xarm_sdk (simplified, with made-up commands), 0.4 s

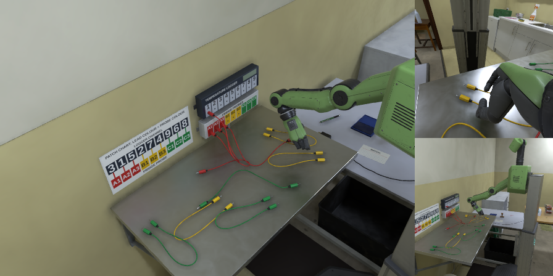R 445 -46 52, -22 -40 -89, -86 52 -2, 9, tips 17 30 106, 18 64 108, 6 43 74, -10 40 66. Base. Camera -304 784 1030, 68 -34 -65, -51 -86 -8
arm.set_servo_cartesian([444.7, -45.7, 51.9, -178.6, -27.1, -121.7])
arm.set_gripper_position(81)
arm.move_thumb(17.3, 29.7, 106.2)
arm.move_index(17.5, 64.2, 108.1)
arm.move_middle(6.2, 43.4, 74.2)
arm.move_ring(-10.2, 39.9, 66.2)
base.move(0.0, 0.0, 0.0)

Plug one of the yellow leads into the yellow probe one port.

arm.set_servo_cartesian([445.0, -45.4, 42.1, -178.5, -27.1, -121.7])
arm.set_gripper_position(83)
arm.move_index(17.1, 64.6, 108.0)
arm.move_middle(6.1, 43.9, 74.0)
arm.move_ring(-9.5, 39.9, 65.7)
